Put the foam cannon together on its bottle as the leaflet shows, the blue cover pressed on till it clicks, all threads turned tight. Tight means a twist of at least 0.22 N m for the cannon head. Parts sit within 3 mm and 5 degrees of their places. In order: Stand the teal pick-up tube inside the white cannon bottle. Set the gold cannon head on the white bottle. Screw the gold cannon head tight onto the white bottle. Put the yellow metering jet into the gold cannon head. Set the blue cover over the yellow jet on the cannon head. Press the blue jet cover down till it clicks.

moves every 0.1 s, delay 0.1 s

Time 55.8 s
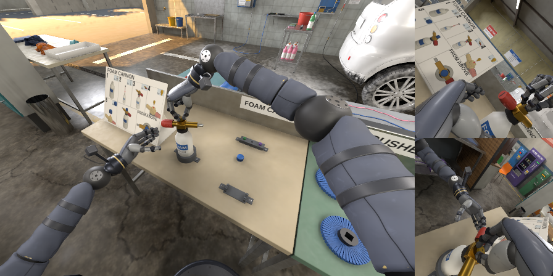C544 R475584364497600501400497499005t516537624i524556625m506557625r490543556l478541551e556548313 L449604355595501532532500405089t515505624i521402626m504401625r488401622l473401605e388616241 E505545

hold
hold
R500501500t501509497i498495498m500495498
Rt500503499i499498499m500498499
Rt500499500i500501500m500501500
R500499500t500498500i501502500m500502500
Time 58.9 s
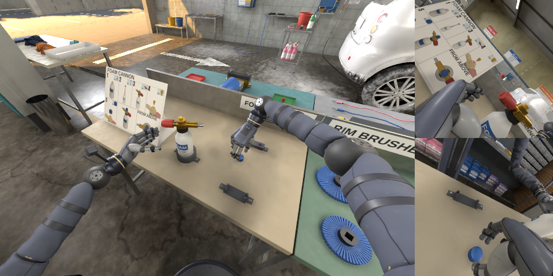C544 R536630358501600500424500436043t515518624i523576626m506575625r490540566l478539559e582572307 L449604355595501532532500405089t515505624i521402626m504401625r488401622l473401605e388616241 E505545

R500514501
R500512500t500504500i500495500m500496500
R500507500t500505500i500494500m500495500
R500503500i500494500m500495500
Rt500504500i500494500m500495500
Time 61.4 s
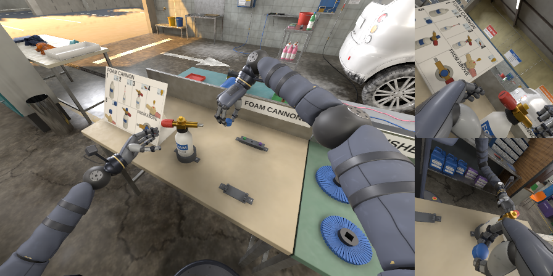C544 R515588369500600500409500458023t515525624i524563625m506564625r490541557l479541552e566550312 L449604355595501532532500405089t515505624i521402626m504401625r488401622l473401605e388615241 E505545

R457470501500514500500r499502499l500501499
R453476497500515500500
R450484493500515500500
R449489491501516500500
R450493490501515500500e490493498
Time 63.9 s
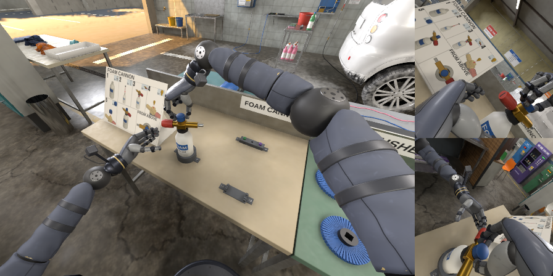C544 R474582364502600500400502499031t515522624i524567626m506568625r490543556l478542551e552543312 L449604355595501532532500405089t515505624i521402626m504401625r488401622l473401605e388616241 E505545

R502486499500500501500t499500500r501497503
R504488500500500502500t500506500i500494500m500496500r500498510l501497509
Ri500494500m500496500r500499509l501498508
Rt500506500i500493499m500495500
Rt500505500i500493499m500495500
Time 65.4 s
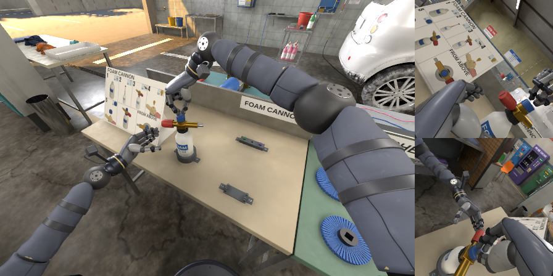C544 R475578364500600500400500499000t515539623i523554625m506555625r490540565l479539559e554542312 L449604355595501532532500405089t515505624i521402626m504401625r488401622l473401605e388616241 E505545

R500504500t500498501i500502501m500501501r500500501l500500501
R500507500
R500508500
R501511500m500502500
R501515501t500497501i501503501
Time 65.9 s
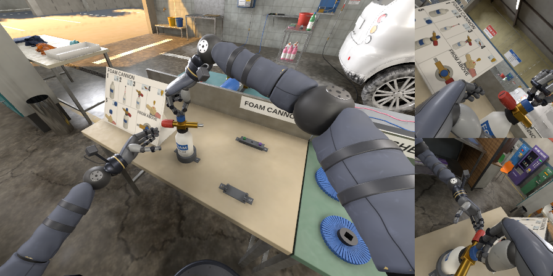C544 R475579364500600501400500499000t515540624i523554625m506554625r490540566l478539560e554543313 L449604355595501532532500405089t515505624i521402626m504401625r488401622l473401605e388616242 E505545

R501518501
R501518502t500497501i501504501m500503501
Ri501504501m500501501
Ri501504501
R500518501t500495502i501505501
hold
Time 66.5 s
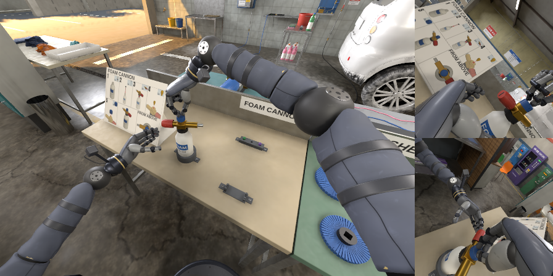C544 R475579365499600501400499500000t515540624i523554625m506556625r490540566l478539560e554544314 L449604356595501532532500405089t515505624i521402626m504401625r488401622l473401605e388616242 E505545

Rm500500501
R500517502t500494501i501504501e503503499
R500511502t500493501
R500504502t500488501i501508501m501505500
R501495502t500478501i502518501m501515500
R502484500t500478500i502527500m501524500
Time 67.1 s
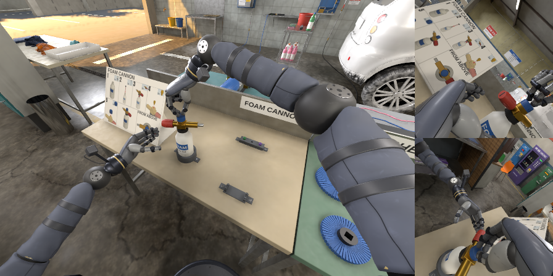C544 R475579364501600500400501499011t515533625i524559625m506558625r490540566l478539560e554542313 L449604355595501532532500405089t515505624i521402626m504401625r488401622l473401605e388616241 E505545

R507472496t500489500i500517500m500516500
R514467491t500498500i498504500m499506500
R527474484i498495500
R538484480i499495500m500498500e549491493
R540489479e548492491
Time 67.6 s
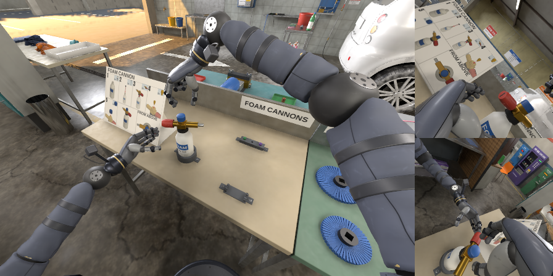C544 R482566360501600500400501499043t515518625i524577626m506576625r490540566l478539560e562536311 L449604355595501532532500405089t515505624i521402626m504401625r488401622l473401605e389616241 E505545

R536491479e543496489
R527493484e531498491
R517495490
R508498495
hold
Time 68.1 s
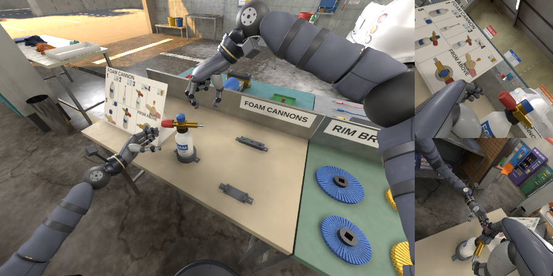C544 R498562351500600500400500499041t515519625i524575625m507575625r490540566l478539560e581534307 L449604355595501532532500405089t515505624i521402626m504401625r488401622l473401605e388616241 E505545

hold
hold
hold
hold
hold
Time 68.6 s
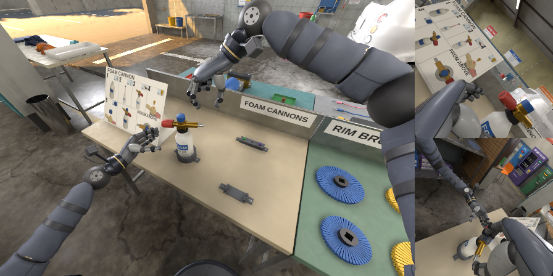C544 R499562350500600500400500499041t515519625i524575625m507575625r490540566l478539560e582534306 L449604355595501532532500405089t515505624i521402626m504401625r488401622l473401605e389616241 E505545

hold
hold
hold
hold
hold
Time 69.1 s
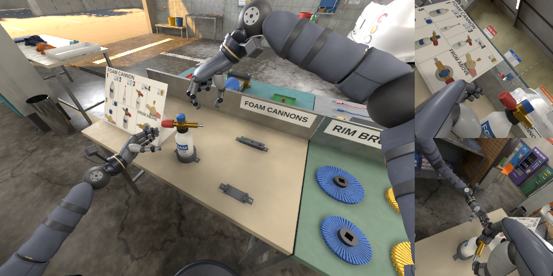C544 R499562350500600500400500499041t515519625i524575625m507575625r490540566l478539560e582534306 L449604355595501532532500405089t515505624i521402626m504401625r488401622l473401605e389616241 E505545

done
